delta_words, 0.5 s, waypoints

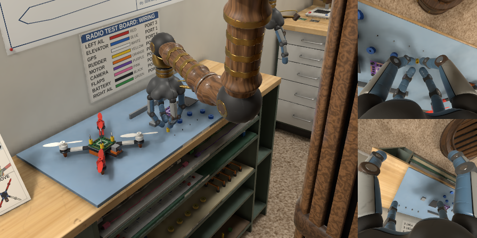R 324 537 1479, 0 100 0, -83 0 -55, 195, tips 0 -110 179, 109 0 179, 0 109 179, -109 0 179. L -64 682 1197, 0 100 0, 42 0 -91, 22, tips 0 21 179, 20 0 179, 0 -21 179, -21 0 179. Base. Camera 1598, -2 49 87, 100 3 0

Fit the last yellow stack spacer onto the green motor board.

R right 0 L right 1 down 24 tipaway 0 close 14t500493500i492500499m500508499r508500499 B500500500
